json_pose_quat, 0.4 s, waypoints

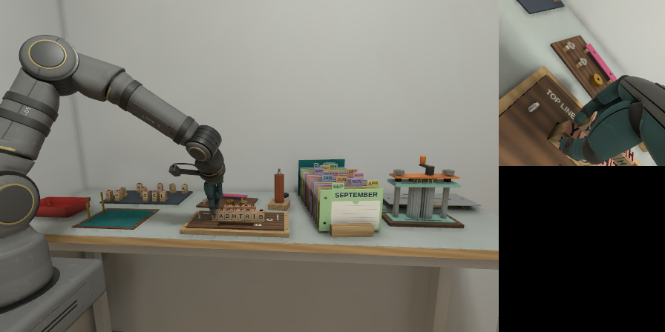R 375 -292 48, 2 0 -100, 100 -1 2, 12, tips 13 22 104, 13 57 106, 5 36 61. Base. Camera -308 -474 292, 98 12 -18, 12 -99 -2
{"arm": {"position": [0.375, -0.292, 0.048], "rotation": [0.005, 0.711, 0.703, 0.006], "gripper": 0.012, "thumb": [0.013, 0.022, 0.104], "index": [0.013, 0.057, 0.106], "middle": [0.005, 0.036, 0.061]}, "base": [0.000, 0.000, 0.000]}

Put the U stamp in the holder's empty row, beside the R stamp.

{"arm": {"position": [0.409, -0.228, 0.079], "rotation": [-0.002, 0.768, 0.641, 0.012], "index": [0.012, 0.056, 0.105], "middle": [0.005, 0.036, 0.062]}}
